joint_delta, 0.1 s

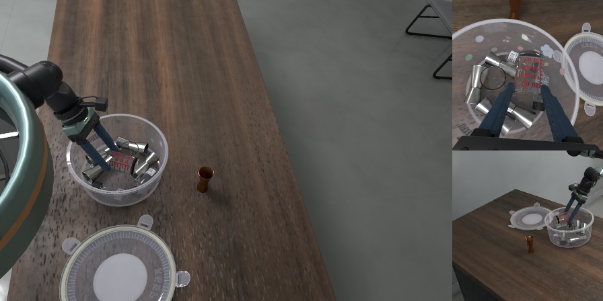R joints -66 75 88 119 87 69 14, 440 -94 958, 10 -54 -84, -91 -39 14, 48. Torso joints 578. Camera 151 -498 1706, 55 21 -81, 56 -81 17

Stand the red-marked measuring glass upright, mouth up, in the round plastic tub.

R494503485516496485285495
